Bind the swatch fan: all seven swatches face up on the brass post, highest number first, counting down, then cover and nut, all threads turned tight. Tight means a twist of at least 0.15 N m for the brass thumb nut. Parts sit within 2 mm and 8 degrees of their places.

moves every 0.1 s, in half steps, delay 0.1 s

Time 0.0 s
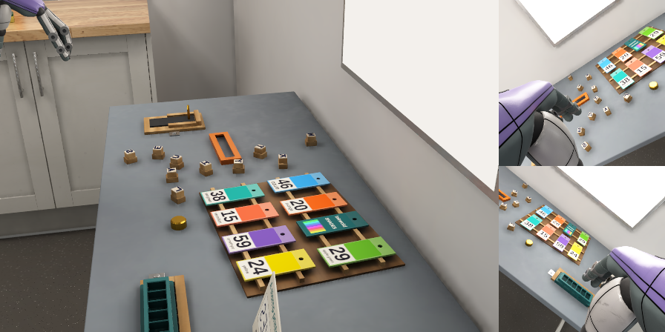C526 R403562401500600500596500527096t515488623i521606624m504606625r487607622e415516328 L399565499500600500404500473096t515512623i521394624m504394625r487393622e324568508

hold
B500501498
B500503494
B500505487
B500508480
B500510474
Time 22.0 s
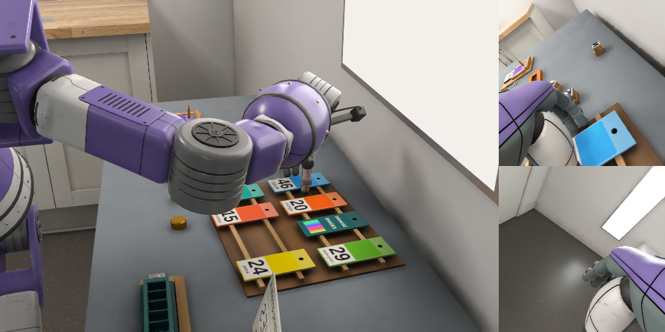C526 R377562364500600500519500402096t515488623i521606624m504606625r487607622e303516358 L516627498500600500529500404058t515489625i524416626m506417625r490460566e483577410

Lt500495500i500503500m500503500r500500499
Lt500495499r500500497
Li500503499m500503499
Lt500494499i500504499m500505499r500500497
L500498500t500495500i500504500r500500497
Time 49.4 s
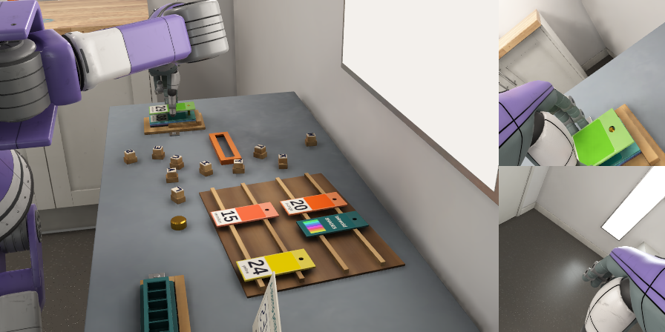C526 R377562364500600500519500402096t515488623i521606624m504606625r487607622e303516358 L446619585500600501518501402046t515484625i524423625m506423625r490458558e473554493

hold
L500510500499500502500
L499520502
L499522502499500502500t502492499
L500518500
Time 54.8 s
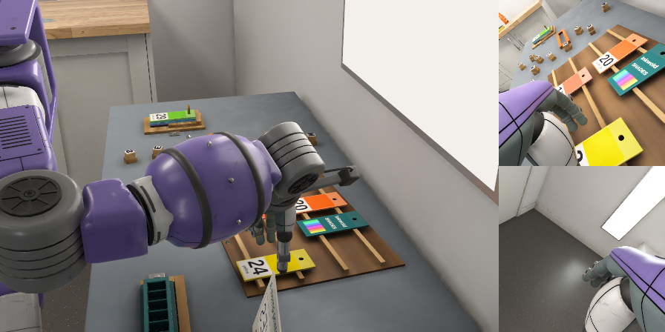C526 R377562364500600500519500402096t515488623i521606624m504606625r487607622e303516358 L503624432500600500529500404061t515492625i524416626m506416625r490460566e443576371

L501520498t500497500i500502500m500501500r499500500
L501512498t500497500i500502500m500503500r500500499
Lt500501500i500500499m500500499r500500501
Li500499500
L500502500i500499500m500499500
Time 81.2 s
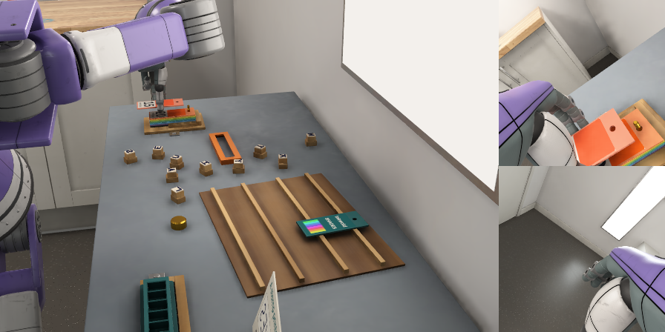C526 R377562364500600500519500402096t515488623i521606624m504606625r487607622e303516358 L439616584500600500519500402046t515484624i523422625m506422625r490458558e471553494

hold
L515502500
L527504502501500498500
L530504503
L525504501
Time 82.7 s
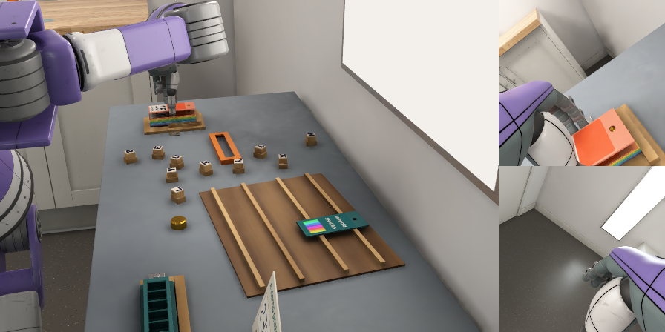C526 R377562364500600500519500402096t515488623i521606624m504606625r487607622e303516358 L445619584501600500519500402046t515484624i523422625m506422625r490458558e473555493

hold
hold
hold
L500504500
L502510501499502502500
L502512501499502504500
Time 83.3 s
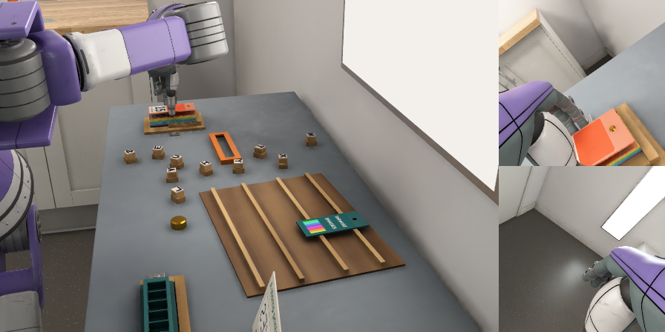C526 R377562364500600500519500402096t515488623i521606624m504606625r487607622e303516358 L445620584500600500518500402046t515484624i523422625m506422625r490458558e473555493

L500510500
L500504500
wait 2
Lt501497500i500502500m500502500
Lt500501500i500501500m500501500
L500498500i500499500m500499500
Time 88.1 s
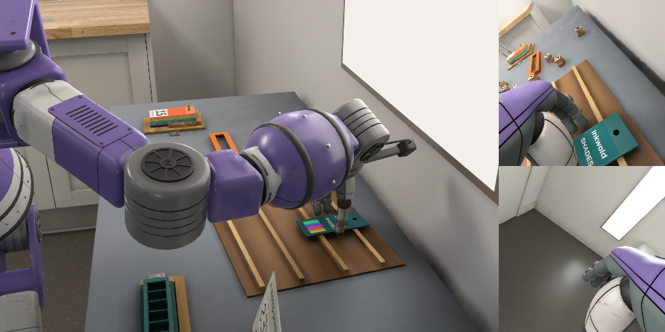C526 R377562364500600500519500402096t515488623i521606624m504606625r487607622e303516358 L527627460500600500529500404054t515487624i523417625m506418625r490460565e472578393

L500504500
hold
Lm501499500
Lt500497500i500503500m501502500
Lt500495500i500505500m500505500
hold
Lt500495500i500505500m500505500
Li500505500m500505500
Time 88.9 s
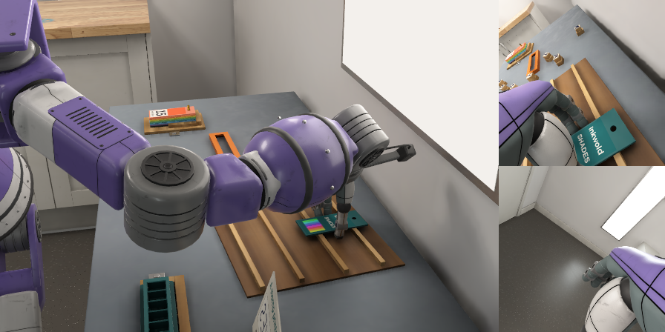C526 R377562364500600500519500402096t515488623i521606624m504606625r487607622e303516358 L527627461500600500529500404049t515485624i523420626m506422625r490460566e472578393

Lt500501500i500505500m500499500
Li500505500m500499500
Lt500497500i500501500m500501500
Lt501491499i500503499m500504499r500500498
Li500504499r500500497
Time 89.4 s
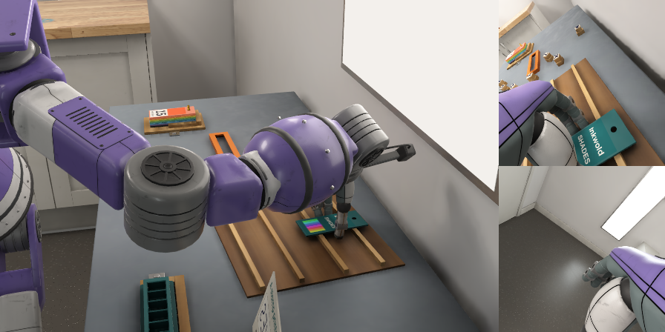C526 R377562364500600500519500402096t515488623i521606624m504606625r487607622e303516358 L527627461500600500529500404048t515486624i524423626m506422625r490460566e472578393

L502502499m500504499r500500497
L500488500r500500497
L499472504r500500497e505480497
L489456516r500500497e506474495
L475448534e505478497
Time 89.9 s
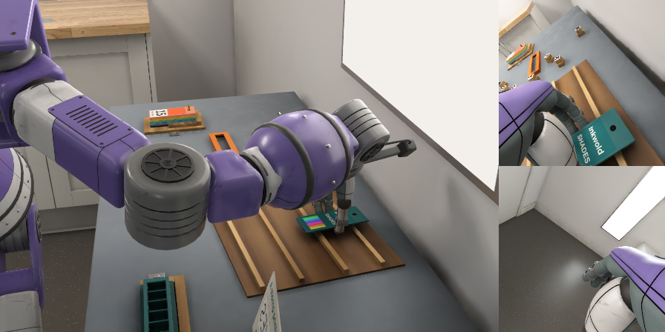C526 R377562364500600500519500402096t515488623i521606624m504606625r487607622e303516358 L527624461500600500529500404046t515484624i524423625m506423625r490459561e472576393

L459464559t500493500r500499498e504488501
L445486578e508494509
L438496588500502500500e514498517
L436498589t500493499r500499498e518496522
L436498589502502501500
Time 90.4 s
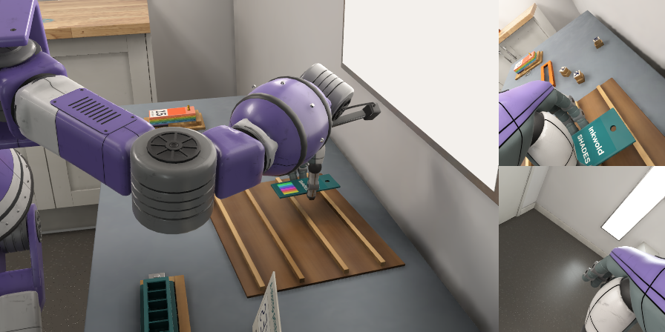C526 R377562364500600500519500402096t515488623i521606624m504606625r487607622e303516358 L514617480500600499528499404046t515485625i524423625m506423625r490458558e476573396

L439500586502504501500
L439498586
L436498587502502501500
L436498589499502502500
L438498588500502500500
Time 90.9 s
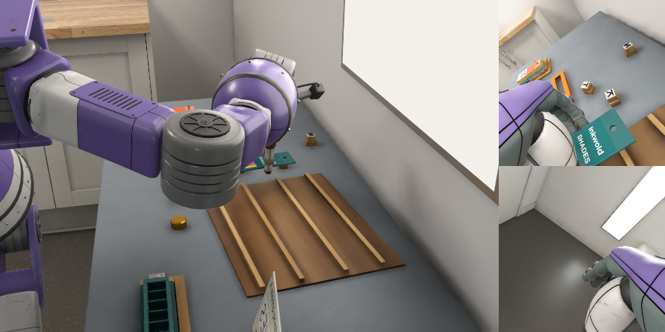C526 R377562364500600500519500402096t515488623i521606624m504606625r487607622e303516358 L496616504500600500525500403046t515484624i524423625m506423625r490458557e484570410

L438500588502504501500
L436498587
L439498586500502500500
L436498587500502500500
L436498589502504501500
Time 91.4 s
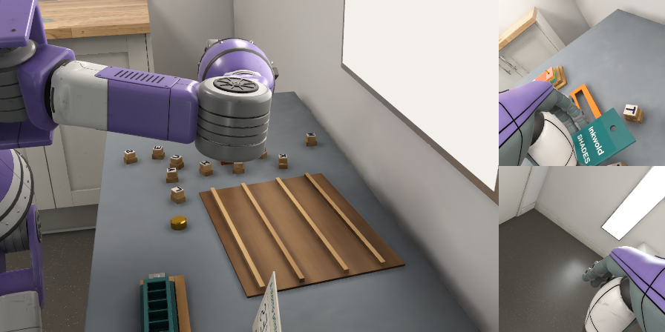C526 R377562364500600500519500402096t515488623i521606624m504606625r487607622e303516358 L479616529500600499523499403046t515484624i524423625m506423625r490458557e491565434

L438498588
L438498588500502500500
L436498587500502500500
L436498587502502501500
L438498588502502501500
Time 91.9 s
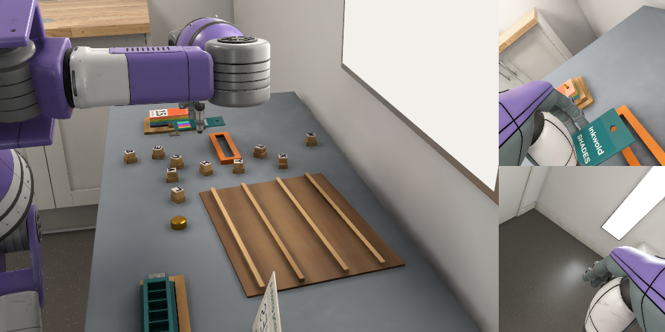C526 R377562364500600500519500402096t515488623i521606624m504606625r487607622e303516358 L461616553500600499520499402046t515484624i524423625m506423625r490458557e489558463

L438498588
L437500585501504498500
L442502581
L447500574502500501500
L459504559
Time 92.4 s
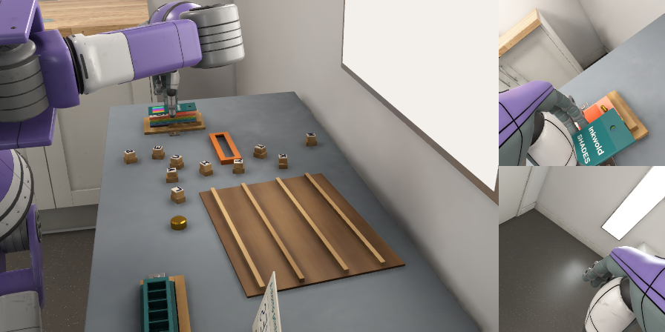C526 R377562364500600500519500402096t515488623i521606624m504606625r487607622e303516358 L444616577500600499518499402046t515484624i524423625m506423625r490458557e476553489

L471506541
L485504521
L496500507
hold
hold
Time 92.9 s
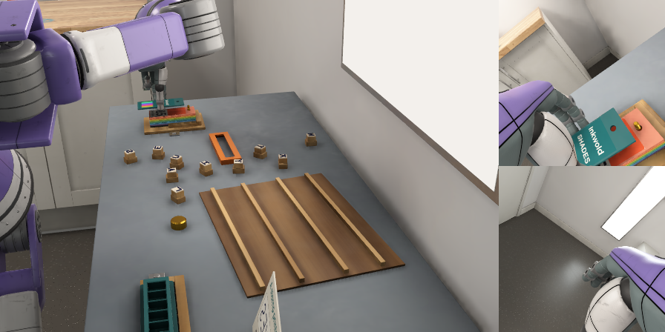C526 R377562364500600500519500402096t515488623i521606624m504606625r487607622e303516358 L439616584500600500519500402046t515484624i524423625m506423625r490458557e471553494

L515502498
L529504500
L531504501499500502500
L525504501
L515506500
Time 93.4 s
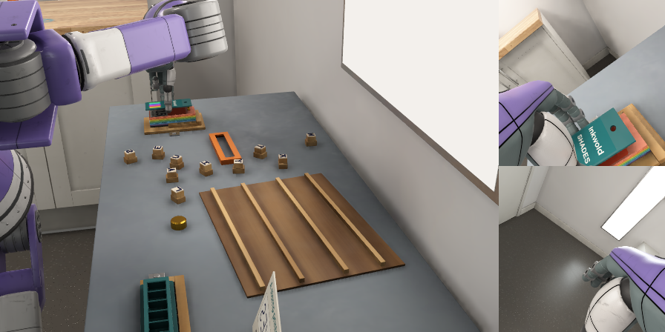C526 R377562364500600500519500402096t515488623i521606624m504606625r487607622e303516358 L445617584499600500519500402046t515484624i524423625m506423625r490458557e473554493

L504508499
L501508498
hold
L498502501
L497502503
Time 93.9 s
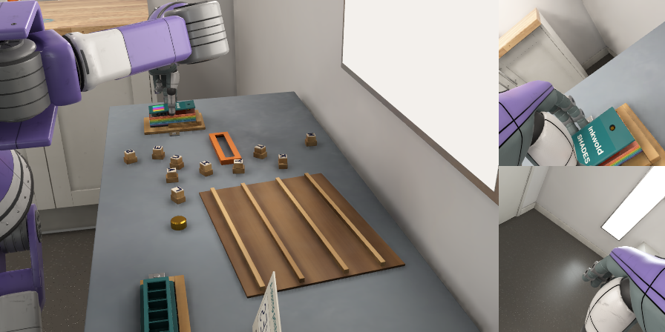C526 R377562364500600500519500402096t515488623i521606624m504606625r487607622e303516358 L445619584499600500519500402046t515484624i524423625m506423625r490458557e473554493

L501502502
L504502499
L502502499
L498502499
L498502499
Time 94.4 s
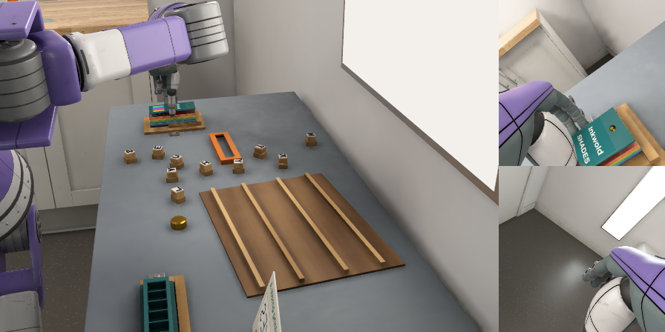C526 R377562364500600500519500402096t515488623i521606624m504606625r487607622e303516358 L445619585499600500519500402046t515484624i524423625m506423625r490458557e473555493

hold
hold
L500502500499500502500
L502506501499500504500
L502508501
L500506500501500502500
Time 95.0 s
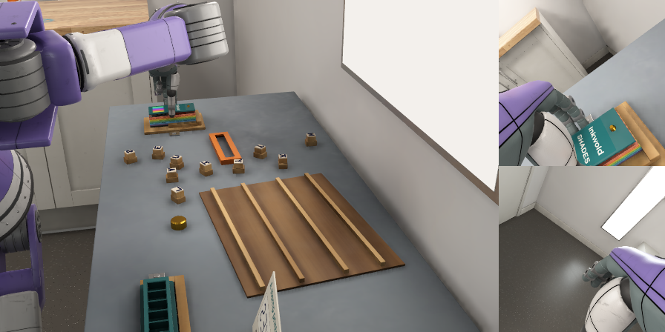C526 R377562364500600500519500402096t515488623i521606624m504606625r487607622e303516358 L445620584497600499519500402046t515484624i524423625m506423625r490458557e473555493

L500504500
hold
hold
L499500502t500495500i499503500m500503500
L499498502t500498500i500501500m500501500
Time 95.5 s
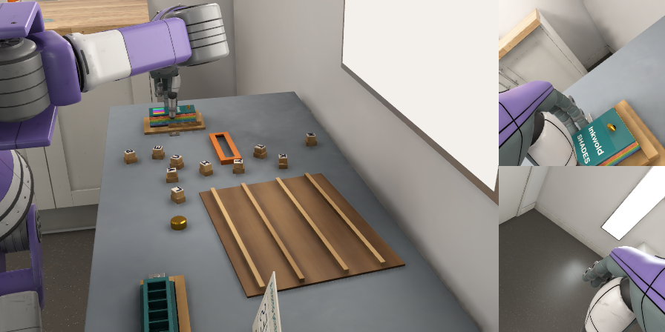C526 R377562364500600500519500402096t515488623i521606624m504606625r487607622e303516358 L445621585497600500519500402046t515485624i524423625m506423625r490458557e473555493

L500496500t500501500i500499500m500499500
L500494500t500501500i500498500m500498500
L501484496t500502500i500498500m500498500
L501476490t500502500i500497500m500497500
L506478464t500503500i500497500m500497500r500500501
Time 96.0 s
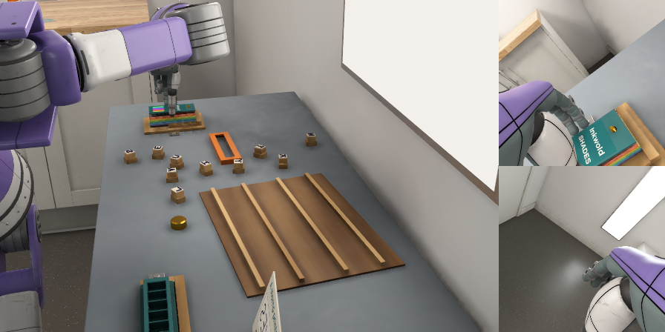C526 R377562364500600500519500402096t515488623i521606624m504606625r487607622e303516358 L445618584497600500519501402051t515487625i524421625m506420625r490458557e474554491

L511484436498498499500r500501505
L518492413498492499500t500501500r500502506
L520496399500484500500i500499500m500499500r500502506
L521500396500480500500r500501504
L522502398498480499500r500500503
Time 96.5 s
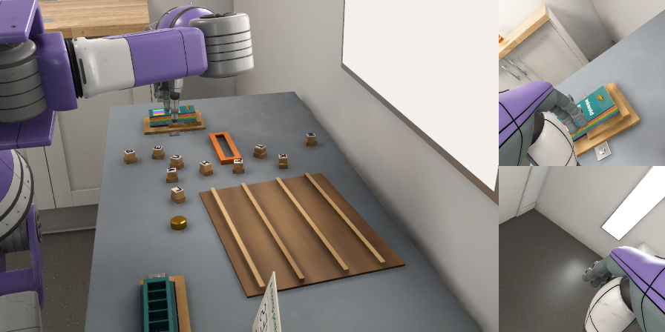C526 R377562364500600500519500402096t515488623i521606624m504606625r487607622e303516358 L450615560497600500528501404056t515489625i524418625m506418625r490460564e487557470

L525502397498480499500
L525502397500480500500
L527504395500480500500
L530502398498480499500e502532388
L533502397498478499500e493532383
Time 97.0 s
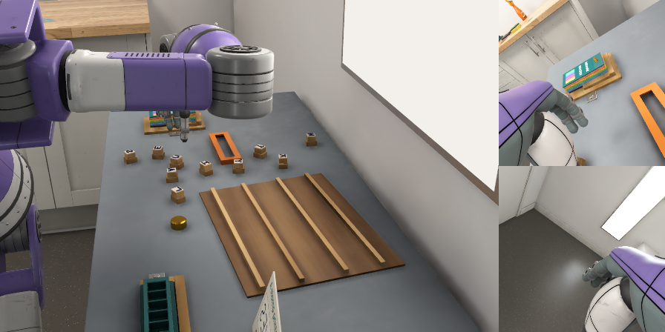C526 R377562364500600500518500402096t515488623i521606624m504606625r487607622e303516358 L457616532498600500545501411056t515489625i524418625m506418625r490460566e492563440

L533504397498478499500
L534504400498480499500
L536502400498480499500
L537502398498480499500
L534502400500480500500
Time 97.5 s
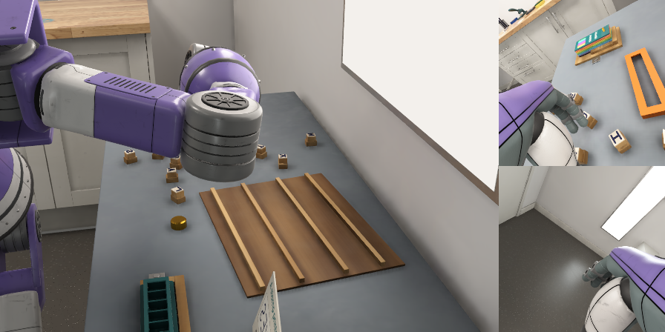C526 R377562364500600500519500402096t515488623i521606624m504606625r487607622e303516358 L467616504499600500562500421056t515489625i524418625m506418625r490460566e484569409

L530502398500480500500
L525502397498480499500
L510502397498480499500
L495504398498480499500
L471506414500486500500
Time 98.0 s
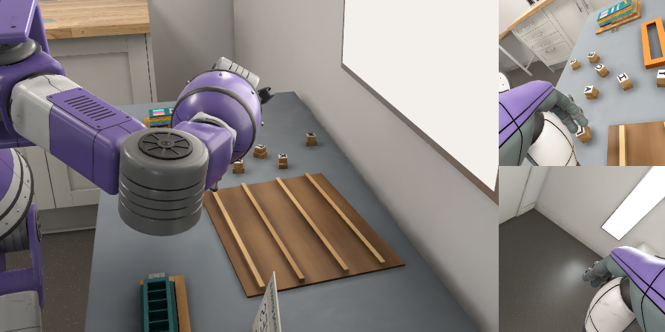C526 R377562364500600500519500402096t515488623i521606624m504606625r487607622e303516358 L471617477500600500575500434056t515489625i524418625m506418625r490460566e468572387

L452512431
L454518451498498499500
L469522470
L484516485
hold
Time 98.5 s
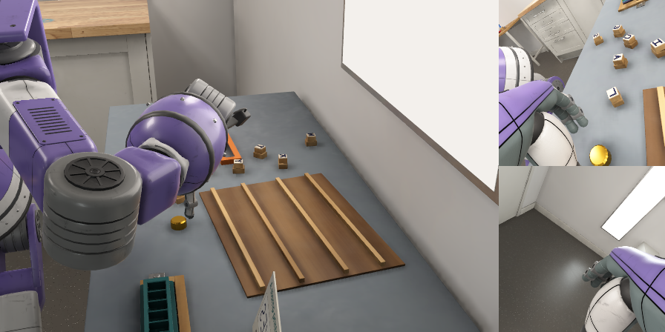C526 R377562364500600500519500402096t515488623i521606624m504606625r487607622e303516358 L461621465501600500577499436056t515489625i524418625m506418625r490460566e455573377

hold
hold
L507510504t500495500i500505500m500505500
L512522508
L508530507t500495500i500505500m500505500
L503530503t500496500i500505500m500505500e505508506
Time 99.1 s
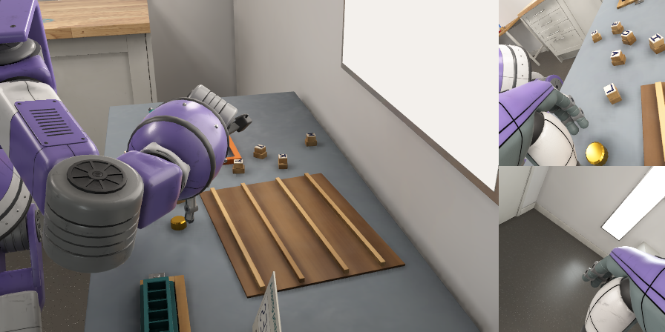C526 R377562364500600500519500402096t515488623i521606624m504606625r487607622e303516358 L462624466500600500577500436048t515485625i524422625m506422625r490460566e456575378

L502526501t500496500e503504503
L500518500t500499500i500501500m500501500
L500510500t501494499i500502500m500502500r500500499
Lt501492499i500503500m500503500r500500497
hold
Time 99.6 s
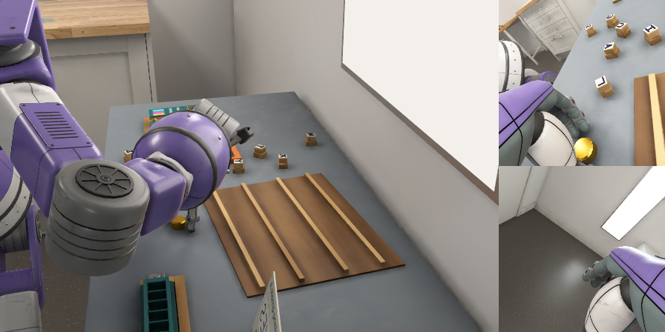C526 R377562364500600500519500402096t515488623i521606624m504606625r487607622e303516358 L463628466501600500577499436040t515482624i524427625m506427625r490460565e457575378

Lt501493500i500503500m500503500r500500497
L501508498t501493499i500505499m500504499r500500497
L501502498t501486497i499508499m500506498
L500496500t501481495i499511498m500508497r500500497
L500494500t501485496i499508498m500507498
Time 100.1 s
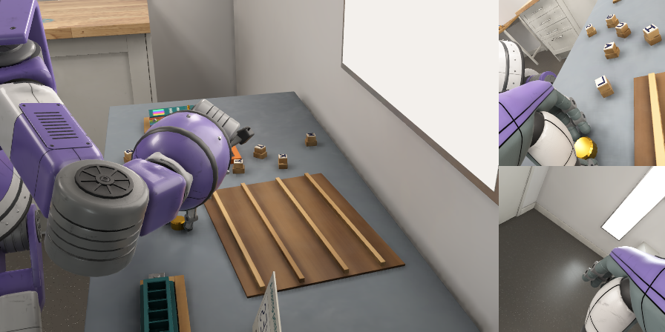C526 R377562364500600500519500402096t515488623i521606624m504606625r487607622e303516358 L463628466501600500577499436022t516470623i523433624m506433624r490460561e457575378

Li499508498m499508498r500499497
Lt501488497
L500496500t501487496m500508498r500499498
L500486500t501486496r500499499
L504472501i499507499m500508498
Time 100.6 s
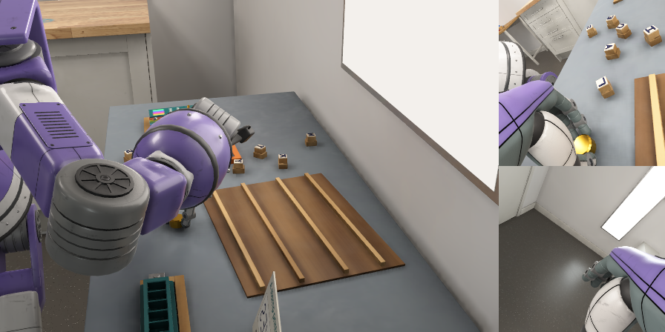C526 R377562364500600500519500402096t515488623i521606624m504606625r487607622e303516358 L463627466500600500577500436020t516469623i523435624m506434624r490458557e457574378

L516458503t500485496i499508499r500499499
L531450507
L548462523
L549480538t501484495i499509498m500509497
L507490538
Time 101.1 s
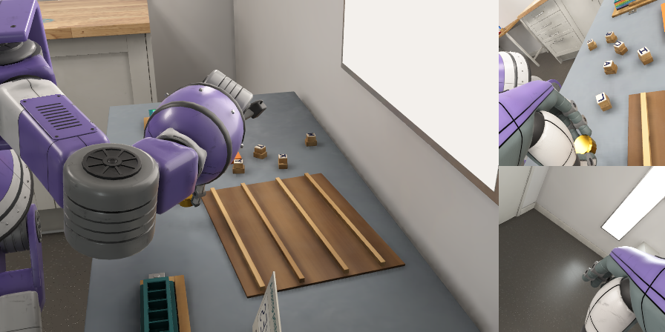C526 R377562364500600500519500402096t515488623i521606624m504606625r487607622e303516358 L471617469500600500577500436019t516469623i523435625m506435625r490457556e465571383

L458494523
L441496508
L452498498
L473500498
hold
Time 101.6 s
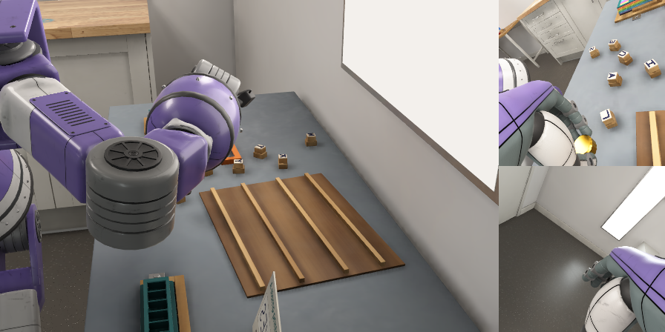C526 R377562364500600500519500402096t515488623i521606624m504606625r487607622e303516358 L462616473501600500577499436019t516469623i523436625m506435625r490457556e464571383

hold
hold
B497500500
B486500500
B472500501
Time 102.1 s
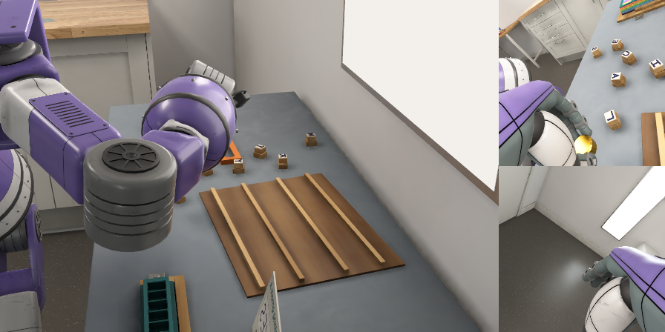C526 R377562365500600501519501402096t515488623i521606624m504606625r487607622e303516361 L461616475500600500577500436019t516469623i523436625m506435625r490457556e464571385

B459500501
B449500501
B443500501
B442500501
B446500501
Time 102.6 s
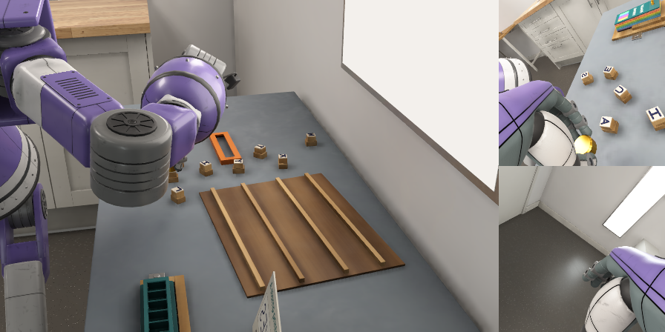C526 R372562394500600500519500402096t515488623i521606624m504606625r487607622e298516388 L455616503500600500577500437019t516469623i523436625m506435625r490457556e459571413

B454500501
B464500501
B476500500
B490500500
hold
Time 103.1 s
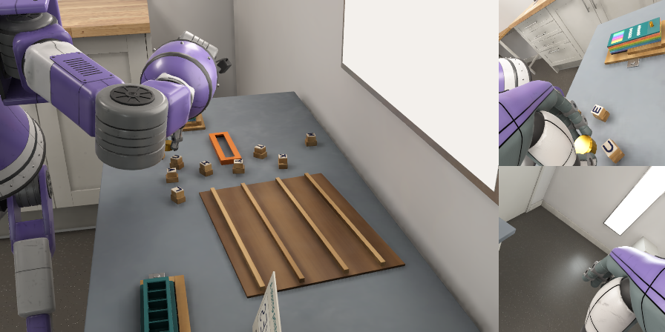C526 R368561412500600500519500402096t515488623i521606624m504606625r487607622e295516405 L452616521500600499578499437019t516469623i523436625m506435625r490457556e456571431

hold
hold
hold
hold
hold
